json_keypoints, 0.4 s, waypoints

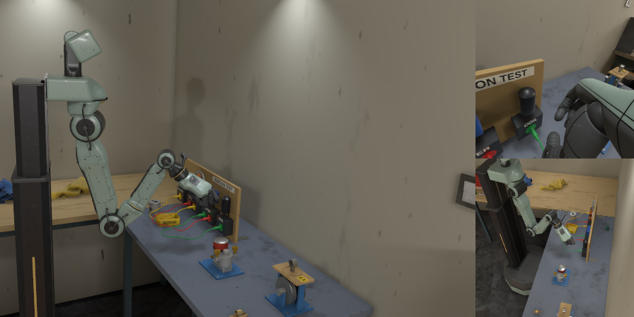R 542 -67 176, 32 31 -90, 68 -73 -1, 11, tips 22 35 128, 24 78 130, 8 52 89, -13 48 80. Base. Camera 2 -1784 830, 35 90 -24, 94 -35 7
{"arm": {"points": [503.5, -103.3, 283.8, 531.0, -55.2, 176.3, 552.2, -77.9, 176.0], "thumb": [21.6, 34.8, 128.2], "index": [23.5, 77.7, 130.3], "middle": [7.9, 52.2, 89.2], "ring": [-13.2, 48.3, 79.5]}, "base": [0.0, 0.0, 0.000]}

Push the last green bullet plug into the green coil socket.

{"arm": {"points": [501.8, -104.3, 290.9, 527.5, -56.2, 182.9, 549.8, -77.9, 183.0], "thumb": [21.8, 34.7, 128.3], "index": [23.5, 78.3, 130.0], "ring": [-13.2, 48.5, 79.3]}}
